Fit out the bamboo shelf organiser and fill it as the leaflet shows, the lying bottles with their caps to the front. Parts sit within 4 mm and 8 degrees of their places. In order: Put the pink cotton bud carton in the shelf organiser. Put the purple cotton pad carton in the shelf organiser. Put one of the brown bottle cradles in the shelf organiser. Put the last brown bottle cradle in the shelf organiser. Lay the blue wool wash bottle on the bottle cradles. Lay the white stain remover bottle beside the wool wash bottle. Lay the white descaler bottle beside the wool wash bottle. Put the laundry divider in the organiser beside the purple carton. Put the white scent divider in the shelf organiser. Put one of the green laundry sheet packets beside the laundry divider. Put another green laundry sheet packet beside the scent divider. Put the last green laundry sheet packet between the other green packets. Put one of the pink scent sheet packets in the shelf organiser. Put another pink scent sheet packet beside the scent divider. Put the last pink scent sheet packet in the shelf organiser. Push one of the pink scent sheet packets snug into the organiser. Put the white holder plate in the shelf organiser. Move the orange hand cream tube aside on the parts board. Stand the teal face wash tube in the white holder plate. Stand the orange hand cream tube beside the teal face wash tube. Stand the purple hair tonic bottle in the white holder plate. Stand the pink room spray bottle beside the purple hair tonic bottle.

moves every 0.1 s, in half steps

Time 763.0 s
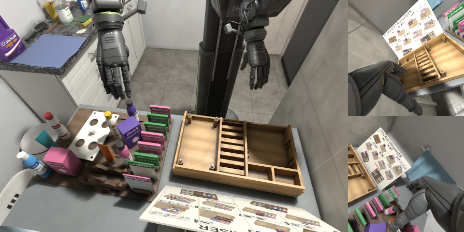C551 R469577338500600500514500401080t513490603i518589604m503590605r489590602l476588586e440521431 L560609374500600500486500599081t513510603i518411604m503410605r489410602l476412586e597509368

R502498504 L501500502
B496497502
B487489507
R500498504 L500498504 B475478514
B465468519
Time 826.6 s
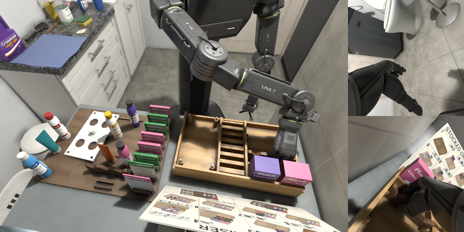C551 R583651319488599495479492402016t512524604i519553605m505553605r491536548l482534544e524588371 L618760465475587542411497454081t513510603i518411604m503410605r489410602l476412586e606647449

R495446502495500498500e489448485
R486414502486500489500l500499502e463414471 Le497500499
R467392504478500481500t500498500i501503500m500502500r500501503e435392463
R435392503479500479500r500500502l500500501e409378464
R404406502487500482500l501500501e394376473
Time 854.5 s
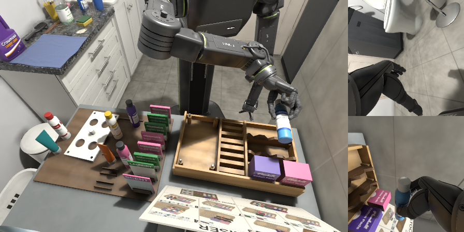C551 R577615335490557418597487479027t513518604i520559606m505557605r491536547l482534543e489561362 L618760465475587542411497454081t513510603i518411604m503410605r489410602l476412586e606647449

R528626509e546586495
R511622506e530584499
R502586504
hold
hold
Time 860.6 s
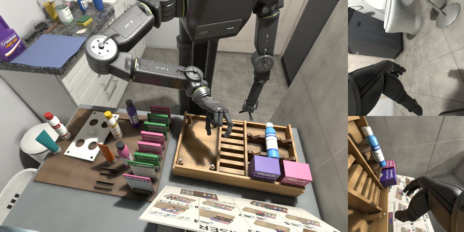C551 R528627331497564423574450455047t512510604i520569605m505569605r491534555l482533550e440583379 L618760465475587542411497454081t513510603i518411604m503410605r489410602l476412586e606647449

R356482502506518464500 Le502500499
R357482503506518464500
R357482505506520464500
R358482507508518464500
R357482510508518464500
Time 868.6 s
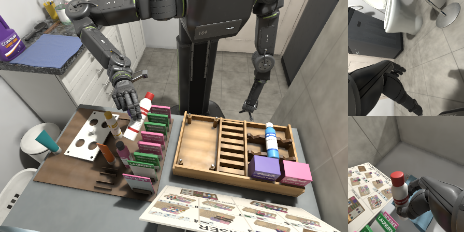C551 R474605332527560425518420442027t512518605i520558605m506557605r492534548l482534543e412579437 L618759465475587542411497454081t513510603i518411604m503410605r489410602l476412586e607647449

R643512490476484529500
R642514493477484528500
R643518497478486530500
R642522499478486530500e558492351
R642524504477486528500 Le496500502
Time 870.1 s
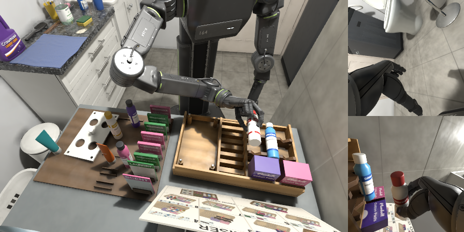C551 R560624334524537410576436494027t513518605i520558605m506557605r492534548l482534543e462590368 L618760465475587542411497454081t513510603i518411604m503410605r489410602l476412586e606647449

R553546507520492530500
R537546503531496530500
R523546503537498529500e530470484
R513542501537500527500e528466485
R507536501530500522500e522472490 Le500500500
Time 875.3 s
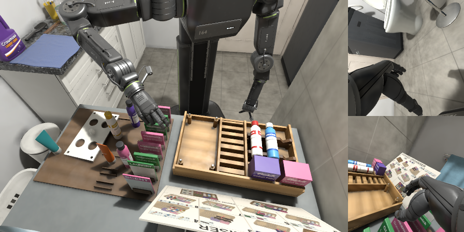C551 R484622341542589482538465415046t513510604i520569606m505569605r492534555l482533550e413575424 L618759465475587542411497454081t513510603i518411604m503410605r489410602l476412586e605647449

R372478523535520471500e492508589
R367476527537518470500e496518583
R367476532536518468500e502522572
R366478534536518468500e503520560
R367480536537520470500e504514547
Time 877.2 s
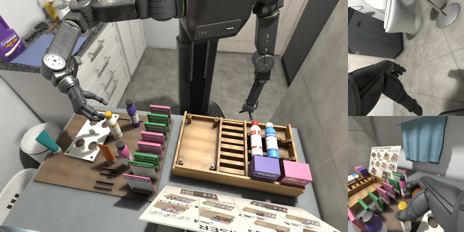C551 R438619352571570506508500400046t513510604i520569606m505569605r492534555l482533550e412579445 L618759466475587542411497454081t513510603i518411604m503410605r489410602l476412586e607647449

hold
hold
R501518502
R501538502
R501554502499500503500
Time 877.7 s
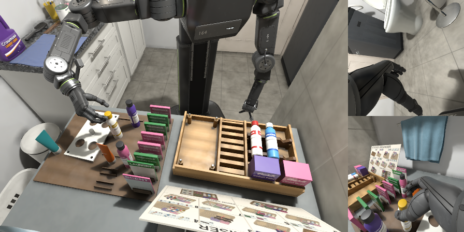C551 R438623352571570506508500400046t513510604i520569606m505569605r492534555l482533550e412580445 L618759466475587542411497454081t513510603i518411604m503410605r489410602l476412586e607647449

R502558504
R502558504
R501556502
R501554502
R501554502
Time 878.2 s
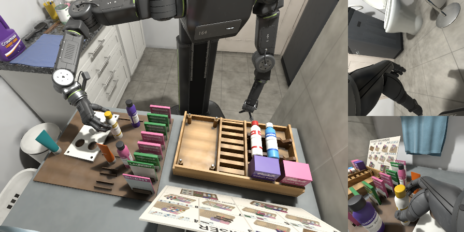C551 R438636352570571506508500400046t513510604i520569606m505569605r492534555l482533550e412582442 L618759465475587542411497454081t513510603i518411604m503410605r489410602l476412586e607647449

R501552502
R501544502t500503500i500497500m500497500
R501530502t500505500i500495500m500495500
Rt500505500m500495500
Rt500505500i500495500m500495500
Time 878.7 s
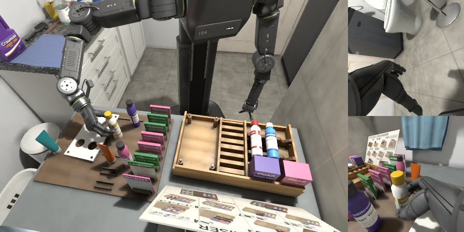C551 R438643352570571506508500400037t513514604i520564606m505564605r492534555l482533550e412584440 L618759465475587542411497454081t513510603i518411604m503410605r489410602l476412586e607647449

Rt500504500i500494500m500495500
Rt500504500i500494500m500495500
Rt500504500i500494500m500495500
Rt500499500i500499500m500494500
Rt500503499i499497499m500498499
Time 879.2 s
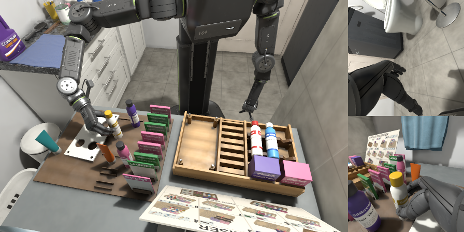C551 R438643352570571506508500400030t513515605i520559606m505558606r492534555l482533550e412584440 L618759465475587542411497454081t513510603i518411604m503410605r489410602l476412586e607647449

Rt500511498i499494498m500496498r500500499l500500499
Rt501519496i499491498m500495497r500500497l500500498
Rt501520495i499491498m499493497l501500498
R503494501i499490497m499492497l501500498
R503474501498500501500r500500498l501500498
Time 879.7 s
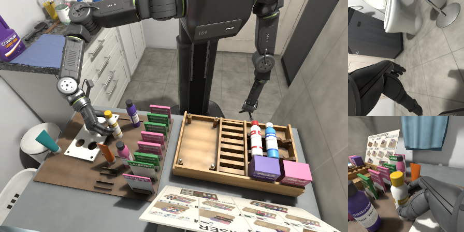C551 R438643352570571506508500400027t512518604i520559605m505558605r492534552l483533548e412583440 L618759465475587542411497454081t513510603i518411604m503410605r489410602l476412586e607647449

R503448501495500502500i499489497r500500498l500500498
R510414502488500508500t503518496r500500498l500500498
R519388503481500511500
R541380499476500515500r499500498l500500498e504484549
R564386495474498516500
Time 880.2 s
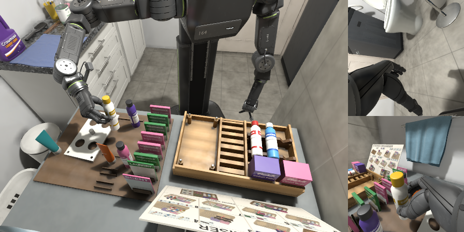C551 R442624352565576497508489401027t512518604i521558605m505558605r492534549l482533545e413580447 L618759466475587542411497454081t513510603i518411604m503410605r489410602l476412586e607647449

R584410491472486526500
R599436486470474536500r500501499l500501499
R615462483471464542500
R630482481471462544500
R639494481475464542500
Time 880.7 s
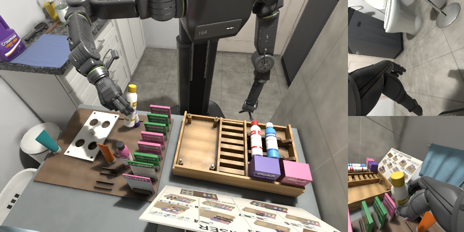C551 R463614348543590491533475409027t513518604i521558605m505557605r492534548l482534544e412575444 L618759466475587542411497454081t513510603i518411604m503410605r489410602l476412586e606647449

R641500482476468539500t502519495m500493498r500501499l500501499
R643502481477468537500
R641504482477470537500
R641504482477470537500
R641504482475470538500
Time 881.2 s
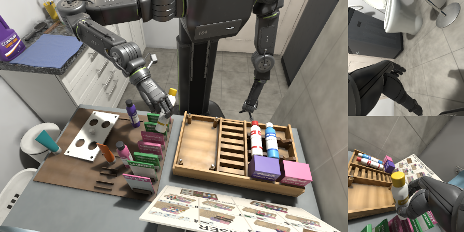C551 R493615344520596483560474424027t513518604i521558605m505557605r492535547l482535543e413572421 L618759465475587542411497454081t513510603i518411604m503410605r489410602l476412586e606647449

R641504482475470538500
R641506482478470539500e568506344
R640506480482470539500e591496342
R640504480490468542500 Le500500500
R639506481496468544500
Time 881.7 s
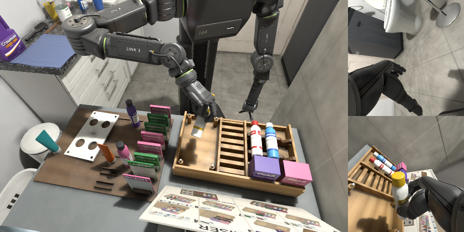C551 R522617340498596472582486444027t513518604i521558605m505557605r492535547l482535543e429573389 L618759465475587542411497454081t513510603i518411604m503410605r489410602l476412586e605647449

R640506480498468545500
R641506482500470544500
R641506482500470544500e670468405
R639506483501470546500
R639506481501470546500
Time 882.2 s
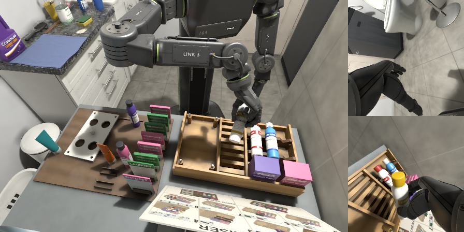C551 R551619336473591469592515464027t513518604i521558605m505557605r492535547l482535543e464568365 L618760465475587542411497454081t513510603i518411604m503410605r489410602l476412586e606647449

R639506481500470544500
R636508480500468544500
R632512482500466548500e697480508
R626516483497466547500e690482528
R612530486488470532500e655508533
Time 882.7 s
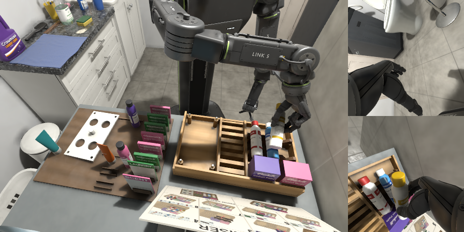C551 R580622331452578460587547486027t513518604i521559605m505558605r492535547l482535543e505564363 L618760465475587542411497454081t513510603i518411604m503410605r489410602l476412586e606647449

R593548491474478510500e599550525
R561568494460488485500e533574509
R535578495455496468500
R514572498460498465500t503518495i497489497r500501500
R503558503472498473500
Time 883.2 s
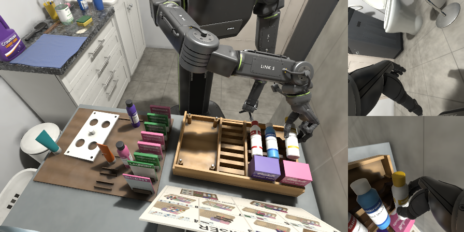C551 R592635330464570438593531481027t513518604i520559605m505557605r492536547l482535543e515576366 L618760465475587542411497454081t513510603i518411604m503410605r489410602l476412586e607647449

R499534503484498485500
hold
R496504500
hold
hold
hold
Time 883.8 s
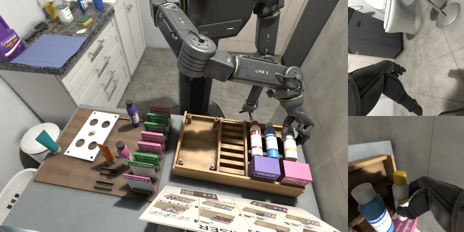C551 R592639330467568435594526480027t514518604i519559605m505557605r492536547l482535543e513579365 L618760466475587542411497454081t513510603i518411604m503410605r489410602l476412586e607647449

Rt500518496
R494498501
R493498499
hold
hold
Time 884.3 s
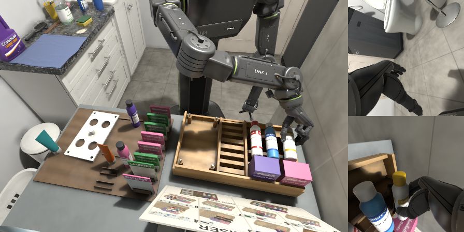C551 R591639329467568435594526480027t513518605i519559605m505557605r492536547l482535543e513579365 L618760465475587542411497454081t513510603i518411604m503410605r489410602l476412586e607647449

R496498502
hold
Rt500519495i499489498
hold
R499498503496500500500
R502498504494498501500
R502498504492498501500
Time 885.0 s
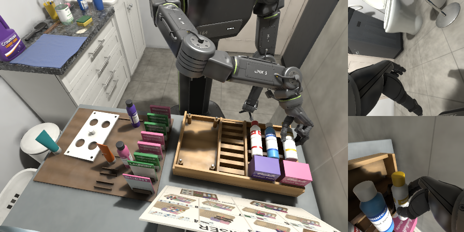C551 R591639329467567433594526480027t512518604i520559606m505557605r492536547l482535543e513579365 L618760465475587542411497454081t513510603i518411604m503410605r489410602l476412586e607647449

R502500504492498501500
R500500504492498501500
R500506504
R499512503
R499520503
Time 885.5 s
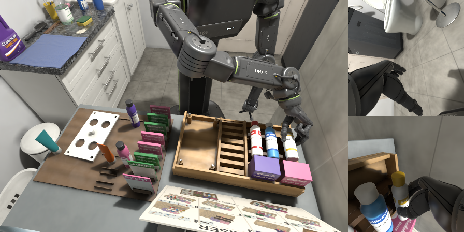C551 R592640330468564430594526480027t512518604i520559606m505557605r492536547l482535543e514580365 L618760466475587542411497454081t513510603i518411604m503410605r489410602l476412586e607647449

R498522501
R498520501
hold
hold
hold
R498500501t500511498i499493499m500496499
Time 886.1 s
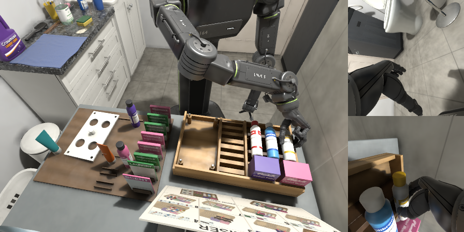C551 R592644330468564430594526480028t512518605i520559606m505558605r492536547l482535543e514582366 L618760466475587542411497454081t513510603i518411604m503410605r489410602l476412586e607647449

Rt500502500i500499500m500499500
Rt500499500i500501500m500501500
Rt500499500i500502500m500502500
Rt500498500i500502500m500502500
Rt500498500i500503500m500503500
Rt501496500i500505500m500505500r500499502l500500501
Rt501498500r500498503l500499503
Ri500504499r500498505l501498504
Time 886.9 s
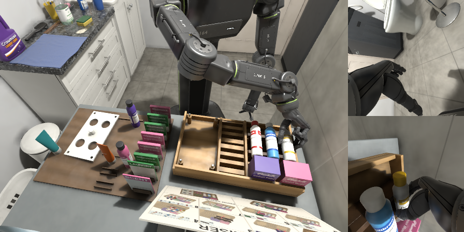C551 R592644330468564430594526480038t512513605i519563606m505564606r492535549l482534545e514582366 L618760466475587542411497454081t513510603i518411604m503410605r489410602l476412586e607647449

Rt500501500m501501500r500500504l501499504
R501492502i501503499r500500502l500500503
R504476500i501503500r500500502l500500502
R504462500
R499458503i500499501r500500502l500500501
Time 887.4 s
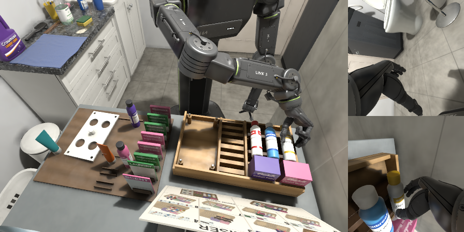C551 R593640330468564430594526480039t512514605i520566605m506565605r492534553l482533549e515581366 L618760465475587542411497454081t513510603i518411604m503410605r489410602l476412586e607647449

R493464503l500500501
R493476503i500498500r500500502
Rl501500501e497488499
R496496502
hold
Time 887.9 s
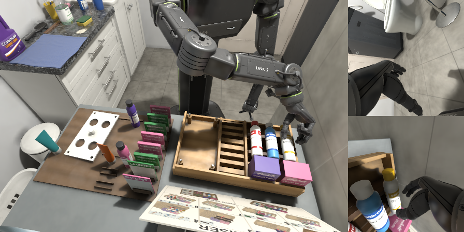C551 R592636330468564430594526480038t512514605i520564605m506565605r492534556l482533550e513578365 L618760465475587542411497454081t513510603i518411604m503410605r489410602l476412586e606647449

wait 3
Rt500498500i499503501m500498499
Rt500492501i498510502m499486492
Rt500483500i496518500m499478479
Rt500479499i495520498m500476465
Rt500483498i496515497m499486469
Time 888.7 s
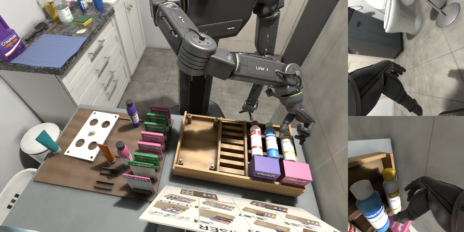C551 R592636330468564430594526480050t512499605i517581606m504542584r492534556l483533550e513578365 L618760466475587542411497454081t513510603i518411604m503410605r489410602l476412586e606647449

Rm500494479
Ri497502499m501499492
Ri498500500m501500496
Rt500505501i499499500
R492482501t500511501i500493501
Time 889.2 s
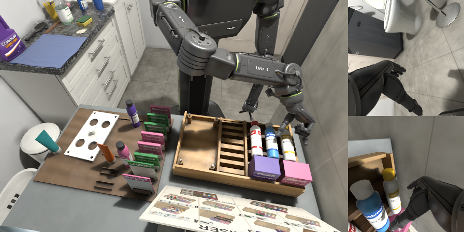C551 R592636330468564430594526480057t512492604i513588604m505537563r492534556l483533550e513578365 L618760466475587542411497454081t513510603i518411604m503410605r489410602l476412586e606647449

R482464499t500515501i500489501
R460458494501510493500t500512500i500486501
R438466489505524482500t500511500i500487500
R409476484510538474500t500512500i500487500e417494482
R385480479512544468500t500514500i500488500e396498483
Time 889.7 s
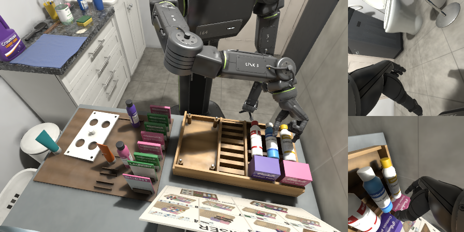C551 R581630328465570437593517468027t512512605i513567605m505537563r492534556l483533550e504575362 L618760465475587542411497454081t513510603i518411604m503410605r489410602l476412586e606647449

R370482475511548466500t500511500i500488500e381500488
R363484474512550464500t500502500i500496500m500499499r500500499e374506498 Le499500498
R361484475513550466500t500498500r500499500e374508507
R361484475513550466500t500502500i500498500e373508516
R361486475513550466500t501507499i501493499r500500499e375508526
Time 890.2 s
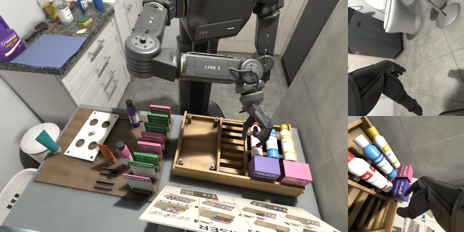C551 R552626322467584457578499438017t512519605i513560605m505536562r492533556l483533550e477575362 L618760465475587542411497454081t513510603i518411604m503410605r489410602l476412586e606647449

R361486475513550466500t500501500i500499500r499500500e379506533 Le500500500
R361486475513550466500t500503500i500498500e383506542
R360484476513550466500t500499500i499501500e388504548 Le504500500
R360486478513550466500e393502555
R360486478513550466500e400500561
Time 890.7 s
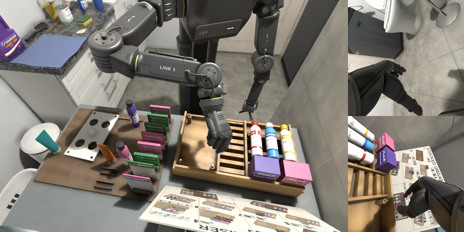C551 R523624317478595476549490413013t513521604i513557605m505536562r491533555l482533550e452576370 L618760466475587542411497454081t513510603i518411604m503410605r489410602l476412586e606647449

R362486477513550466500e408498564
R362486477513550466500e418496566 Le502500499
R362486477512550464500e425494567
R362486477512550464500
R360486478511548466500
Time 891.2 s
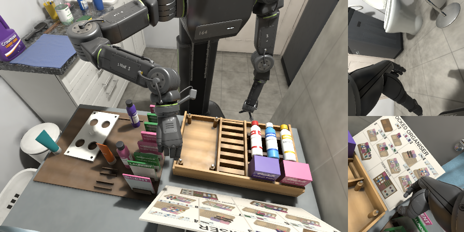C551 R494622312499600491511491401013t513521604i513557605m505536562r491533555l482533550e433576384 L618759465475587542411497454081t513510603i518411604m503410605r489410602l476412586e606647449

R363486479511548466500
R380490482510544469500
R401494485510538474500
R434510490508526483500
R463524495
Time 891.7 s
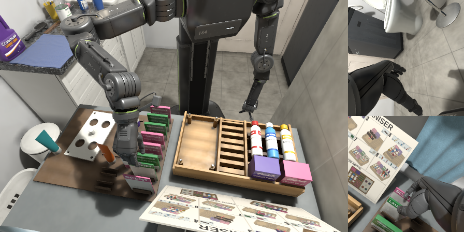C551 R473621308517599497483499402013t513521604i513557605m505536562r491533555l482533550e425575394 L618759465475587542411497454081t513510603i518411604m503410605r489410602l476412586e605647449

R484526498
hold
R499504503498500501500
hold
hold
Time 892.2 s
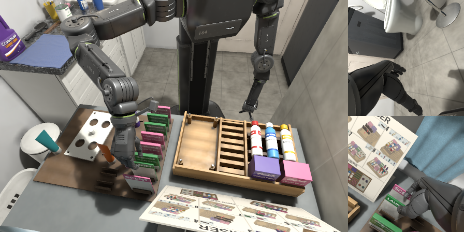C551 R471624308517599496482499402013t513521604i513557605m505536562r491533555l482533550e425576395 L618759465475587542411497454081t513510603i518411604m503410605r489410602l476412586e605647449

hold
hold
R503498503
R506498504
hold
hold
R503498503
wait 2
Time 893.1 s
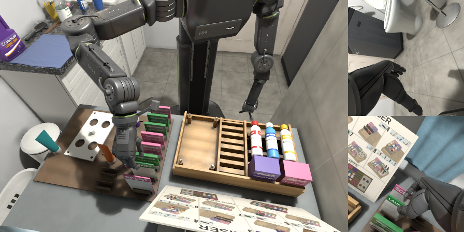C551 R472624308517599496482499402013t513521604i513557605m505536562r491533555l482533550e425576395 L618759465475587542411497454081t513510603i518411604m503410605r489410602l476412586e605647449

R501510502
R498520501502498499500
R498528501
R501526502
R502518504
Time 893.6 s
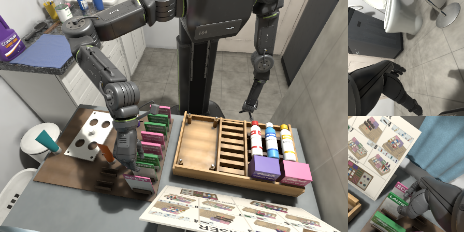C551 R472628308517599497483500402013t513521604i513557605m505536562r491533555l482533550e425577394 L618759465475587542411497454081t513510603i518411604m503410605r489410602l476412586e605647449

hold
hold
R501498502t500502500i500499500
Rt500505500i500497500
hold
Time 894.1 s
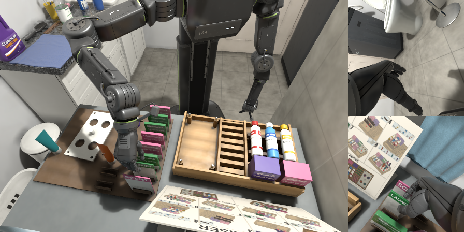C551 R472630308517598497483500402010t513524604i513556605m505536562r491533555l482533550e425577394 L618759465475587542411497454081t513510603i518411604m503410605r489410602l476412586e605647449

Rt500504500i500496500
Rt500504500i500496500
hold
Rt499504500i500496500
Rt500504500i501496500
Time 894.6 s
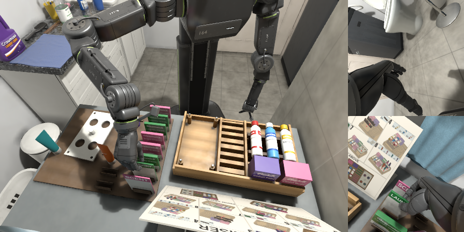C551 R472630308517598497483500402002t513529604i513551605m505536562r491533555l482533550e425577394 L618759465475587542411497454081t513510603i518411604m503410605r489410602l476412586e605647449

Rt500504500
Rt500504500i500496500
Rt500504500i500496500
Rt500504500i500496500
Rt500501499i500499499
